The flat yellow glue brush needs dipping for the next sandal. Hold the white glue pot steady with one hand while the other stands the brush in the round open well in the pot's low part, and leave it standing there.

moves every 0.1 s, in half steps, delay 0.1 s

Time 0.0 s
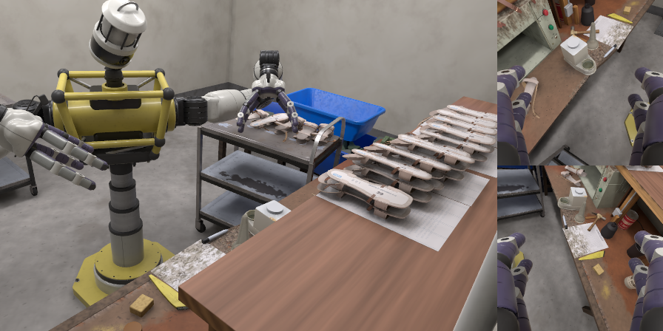C528 R391644498576559527548477415202t529383735i529616735m471616735r471384735e253675518 L525661644502565424401510506201t529617735i529383734m471383734r471617734e521679801

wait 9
R501502499t500501500i500499500m500499500r500501500 Lt500499500i500501500m500501500r500499500
R513514496504504507500t500512500i500488500m500488500r500512500 Lt500488500i500512500m500512500r500488500
R527530490509510514500 Li500512500m500512500r500488500
R542544485512516522500t500510499i500489499m500489499r500511499 Lt500490500i500511500m500511500r500489500
R551554482513520527500t500506499i500490499m500490499r500510499 Lt500494500i500511500m500511500r500489500
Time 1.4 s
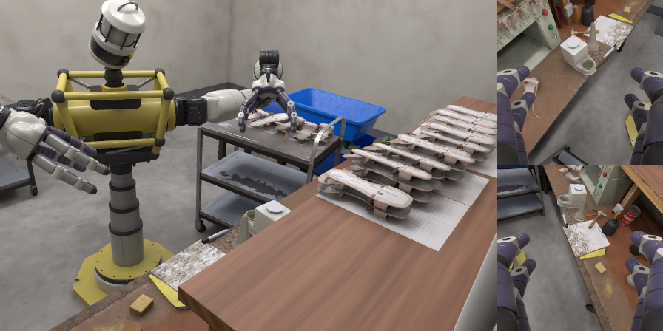C528 R395648496573563527546484412184t529395735i529605735m471605735r471395735e257672517 L525661644502565424401510506184t529605735i529395735m471395735r471605735e522678801

R555556481512522528500t500505500i500489500m500489500r500511500 Lt500495500i500511500m500511500r500489500
R558560481512522528500t500506500i500488500m500488500r500512500 Lt500494500i500511500m500511500r500489500
R555556484509524525500t500508500i500488500m500488500r500512500 Lt500493500i500511500m500511500r500489500
R555558484507526527500t500508500i500488500m500488500r500512500 Lt500492500i500511500m500511500r500489500
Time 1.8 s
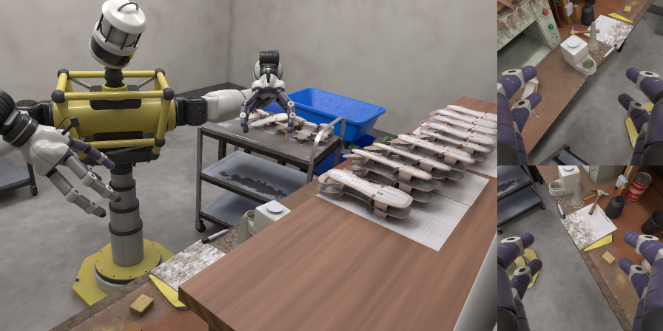C528 R406661492563574524534503406162t529403734i529591735m471591735r471409735e270667517 L525661644502565424401510506163t529597735i529408735m471408735r471592735e522678801

R555556484507526527500t500508500i500488500m500488500r500512500 Lt500492500i500511500m500511500r500489500
R555556484506526525500t500509500i500488500m500488500r500512500 Lt500492500i500511500m500511500r500489500
R556558485505528527500t500509500i500488500m500488500r500512500 Lt500491500i500511500m500511500r500489500
R556558488503528525500t500510500i500488500m500488500r500512500 Lt500491500i500512500m500512500r500488500
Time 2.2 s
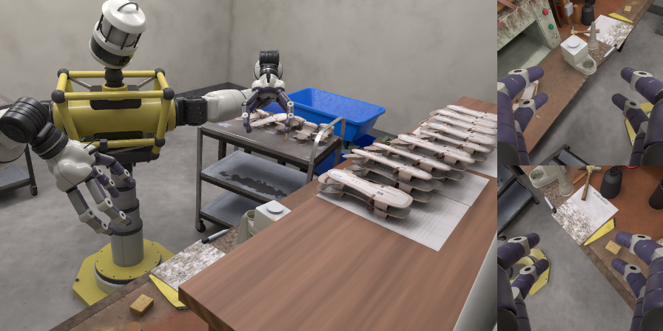C528 R417674488551584520514515402136t529415734i529576734m471576734r471424734e285661518 L525661644502566424401510506138t529587735i529422735m471422735r471578735e522678801

R556558488502528524500t500510500i500488500m500488500r500512500 Lt500491500i500512500m500512500r500488500
R554558488502530524500t500510500i500488500m500488500r500512500 Lt500490500i500512500m500512500r500488500
R554558488500530525500t500510500i500488500m500488500r500512500 Lt500490500i500512500m500512500r500488500
R555558489499530524500t500511500i500488500m500488500r500512500 Lt500490500i500512500m500512500r500488500
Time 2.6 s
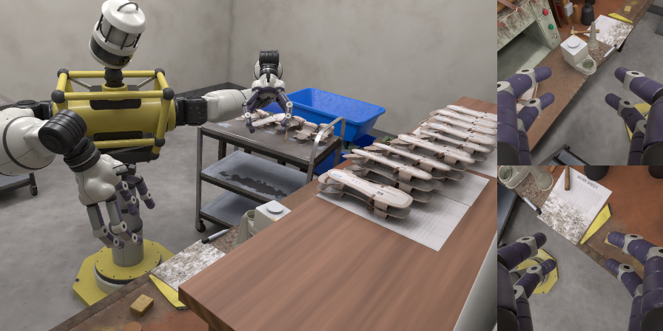C528 R428687486538591516491521403108t529427734i529561734m471561734r471439734e302657521 L525661644502566425401510506111t529574735i529437735m471437735r471563735e522678801

R554560491497530523500t500512500i500488497m500488497r500512497 Lt500489500i500512500m500512500r500488500
R551562491497530523500t500512500i500488489m500488489r500512489 Lt500489500i500512500m500512500r500488500
R549562492495530523500t500512500i500488482m500488482r500512482 Lt500488500i500512500m500512500r500488500
R547560492493530521500t500512498i500490481m500490481r500510481 Lt500488500i500512500m500512500r500488500
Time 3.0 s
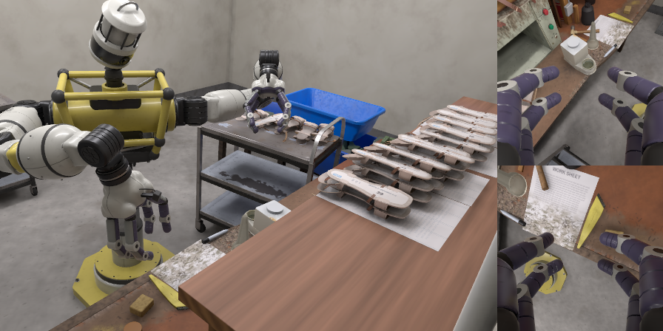C528 R438700483524596511467519408076t529443734i529544727m471544727r471456727e321655527 L525661644502566425401510506082t529560735i529452735m471452735r471548735e522678801

R545564494492532523500t500512490i500496490m500496490r500504490 Lt500488500i500513500m500513500r500487500
R542564494492530523500t500511484i500498494m500498494r500502494 Lt500487500i500512500m500512500r500488500
R537566497490530521500t500510481 Lt500487500i500506500m500506500r500494500
R531564497489530520500t500507495i500497497m500497497r500503497 Lt500487500i500505500m500505500r500495500
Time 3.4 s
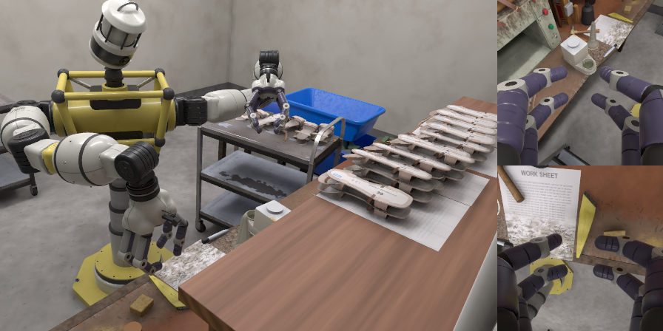C528 R446714482510599507445511417052t529459721i529536712m471536712r471464711e342655539 L525661644502566425401510506051t529543735i529467735m471467735r471533735e522678800

R523562497489524514500t500504503i500491496m500491496r500509496 Lt500498499i500504499m500504499r500496499
R514550500490514510500t500499503i500501500m500501500r500499500 Lt500493497i500514496m500514496r500486496
R506528497492506506500t500500491 Lt500496499i500504499m500504499r500496499
R503508497t500500491 Lt500489498i500510497m500510497r500490497
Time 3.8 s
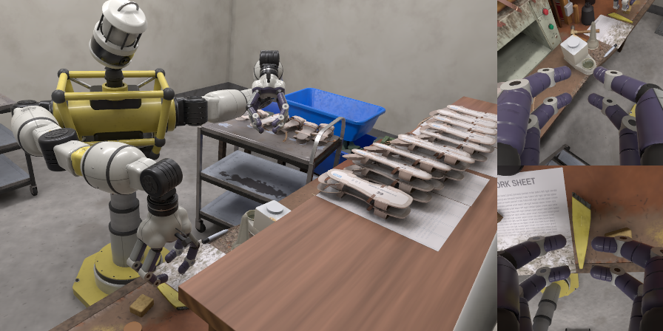C528 R449726481500600502432501427044t529463719i529533709m471533709r471467709e353658546 L525661644502565424401510506032t529534733i529476733m471476733r471524733e522678801

Lt500500501i500493502m500493502r500507502
Lt500500502
Lt500502502
hold
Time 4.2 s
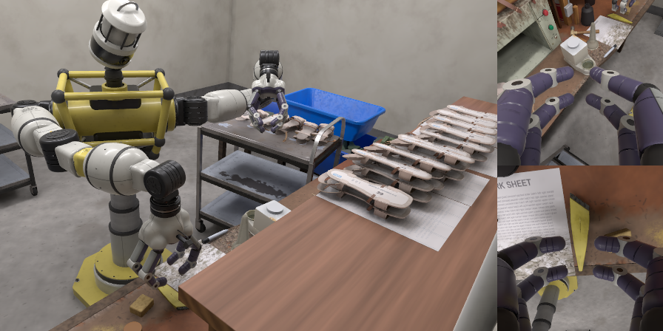C528 R449726481500600500432500426047t529464711i529536710m471536710r471464710e352658545 L525661644502565424401510506033t529530734i529472734m471472734r471528734e521679801

R501504499500502500500
R501506499
hold
hold
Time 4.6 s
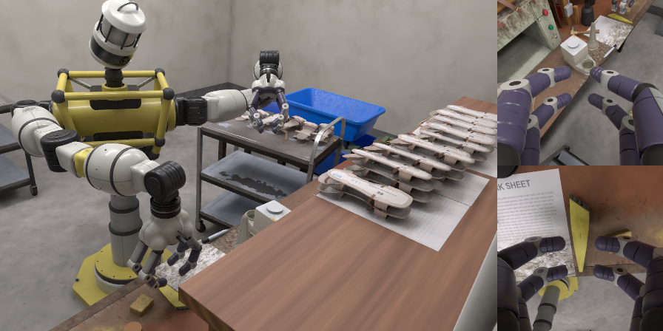C528 R450727481500600500432500427047t529464711i529536710m471536710r471464710e352659546 L525661644502565424401510506034t529530735i529470734m471470734r471530734e521679801

hold
hold
hold
R503528500500508497500
R506556497499514496500
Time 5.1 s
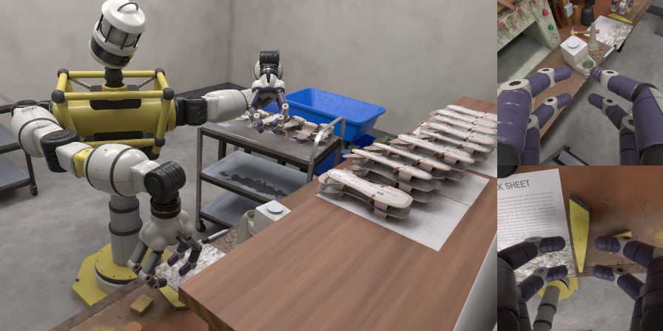C528 R450728481500600499430500429047t529464711i529536710m471536710r471464710e351660545 L525661644502565424401510506034t529530735i529470734m471470734r471530734e521678801

R506570494500512497500
R510560496500508497500
R508548500
R504536499
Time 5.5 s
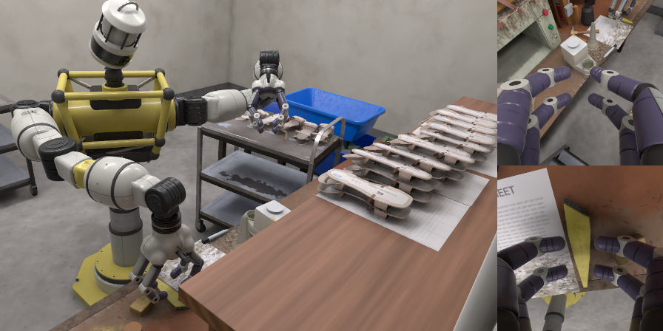C528 R451741480501600499425500434047t529464711i529536710m471536710r471464710e351667544 L525661644502565424401510506034t529530735i529470734m471470734r471530734e521679801

R501528499
R501522499
R500520497m500501501
Rm500503502
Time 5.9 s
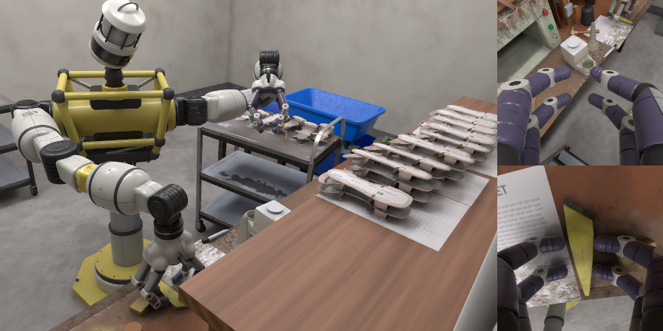C528 R452745480501600498425499434047t529464711i529536710m471535710r471464710e351669544 L525661644502565424401510506034t529530735i529470734m471470734r471530734e521679801

Rr500500501 L500500500
hold
Rr500500502
R500504497t500505499i500496500m500497501r500505501
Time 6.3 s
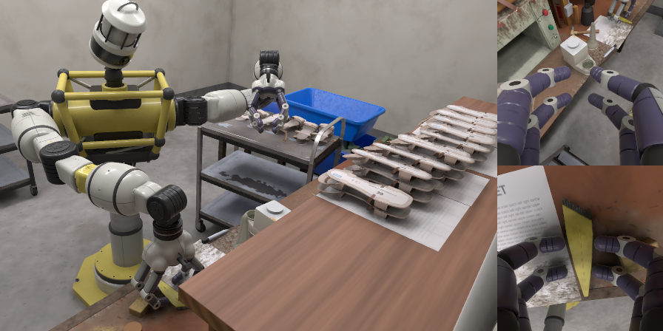C528 R452745480501600499425500434047t529463711i529536710m471535710r471463710e351669544 L525661644502565424401510506034t529530735i529470734m471470734r471530734e521679801

R499500499t500505500m500496501
R500498500t500505500i500496501
Rt500503500i500496500m500495500r500505500
R501498501500500500500t500498500i500495500m500495500r500505500
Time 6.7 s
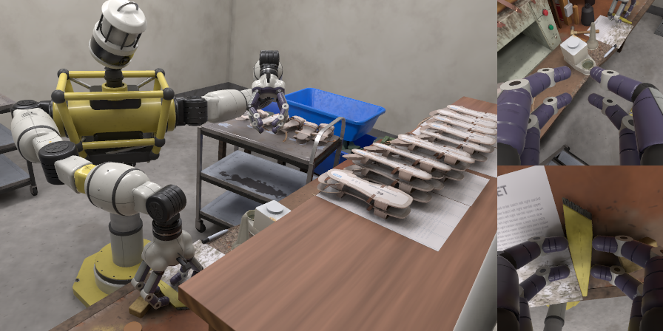C528 R452745480502600499425501434038t529469711i529532711m471531711r471469711e350669543 L525661644502565424401510506034t529530735i529470734m471470734r471530734e521679801

Ri500500499m500495500r500505500 L500500500
Ri500501500m500501500r500505500
Rm500502500r500505500
Rr500505500
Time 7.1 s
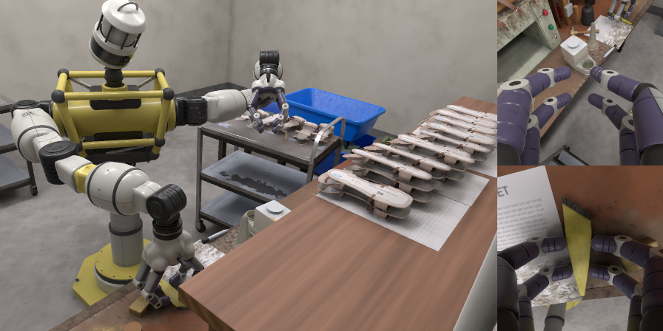C528 R452745480502600499425500434040t529466711i529532710m471529711r471475710e350668543 L525661644502565424401510506034t529530735i529470734m471470734r471530734e521679801

Rr500505500
Rt500502500i500499500m500499500r500501500
Rt500505499i500495498m500495498r500503498
Rt500507498i500491497m500490496r500507496
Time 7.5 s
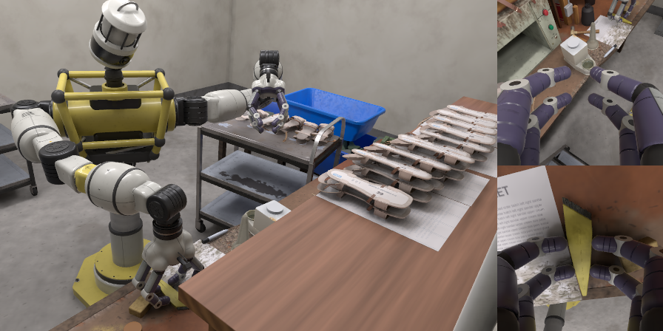C528 R452745480502600499425500434037t529468710i529531710m471530711r471477711e350668543 L525661644502565424401510506034t529530735i529470734m471470734r471530734e521679801

Rt500507497i500491496m500490495r500509495
R500502500t500505497i500493497m500493497r500507496
Rm500493497r500508496
Rt500506497i500492497m500492497r500509496
Rm500491496r500509495
hold
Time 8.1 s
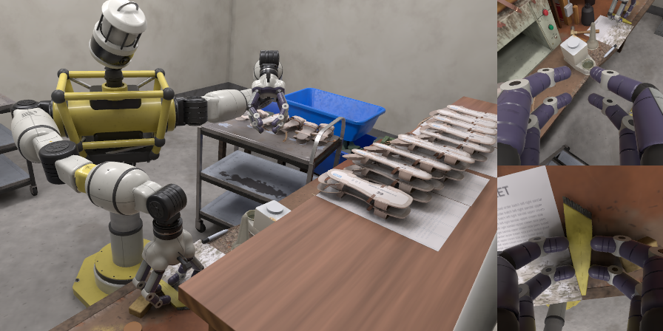C528 R452744480502600499425500434035t529470710i529530710m471528710r471478710e351668543 L525661644502565424401510506034t529530735i529470734m471470734r471530734e521679801

hold
R500496500
R500488500
R500476500
R500464500
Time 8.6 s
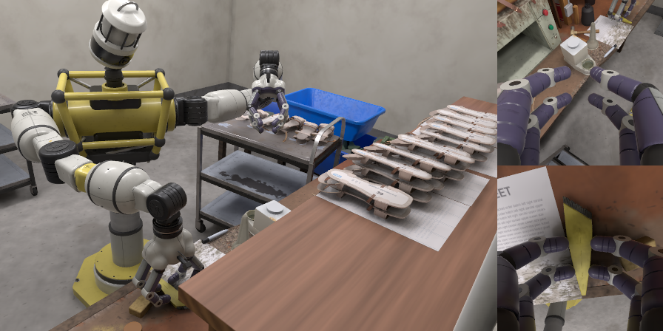C528 R452742480502600499425500434035t529470710i529530710m471528710r471478710e351667544 L525661644502565424401510506034t529530735i529470734m471470734r471530734e521679801

R500452500
R500444500
R500460500
hold
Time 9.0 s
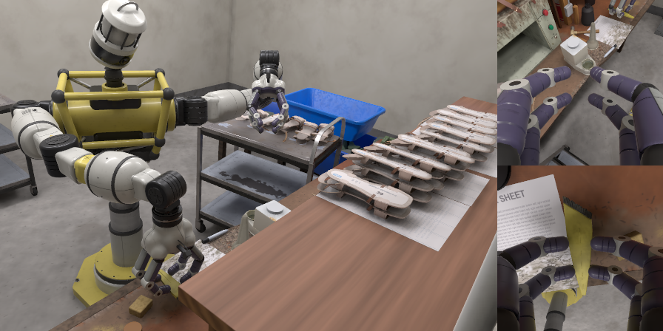C528 R452732480502600499425501434035t529470710i529530710m471528710r471478710e352661545 L525661644502565424401510506034t529530735i529470734m471470734r471530734e521678801

hold
hold
R500498500 L500498500
R501488499e500490503 L500490500e503490500
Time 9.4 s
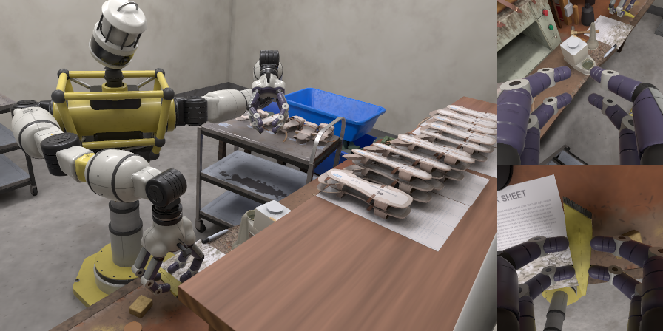C528 R452732480502600499425501434035t529470710i529530710m471528710r471478710e352661545 L525661644502565424401510506034t529530735i529470734m471470734r471530734e521678801

R500478500e501478504 L500478500e500480500
R500470500e503472506 L499472501e501472501
R500480500e501480504 L500482500e500478503
hold
